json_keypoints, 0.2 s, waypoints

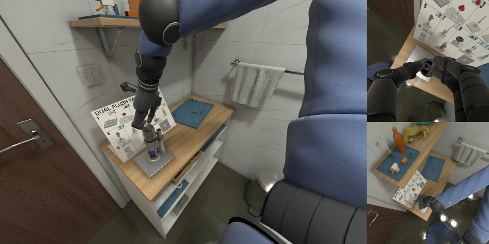R 567 -83 269, 34 18 -92, 74 -66 14, 20, tips 0 -22 176, 15 20 178, -15 21 179. Base. Head -27 37. Camera 132 -45 571, 71 -36 -60, -46 -89 0
{"arm": {"points": [526.6, -104.5, 380.1, 552.3, -69.8, 266.3, 582.2, -96.4, 272.2], "thumb": [0.0, -22.4, 176.2], "index": [15.2, 20.4, 177.9], "middle": [-15.2, 20.7, 178.5]}, "base": [0.0, 0.0, 0.000], "head": [-0.472, 0.638]}

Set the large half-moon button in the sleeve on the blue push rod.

{"arm": {"points": [528.5, -104.7, 379.9, 553.8, -69.7, 266.0, 584.4, -96.9, 272.0], "thumb": [0.0, -24.3, 176.2], "index": [15.2, 22.8, 178.0], "middle": [-15.2, 22.6, 178.1]}, "head": [-0.470, 0.637]}
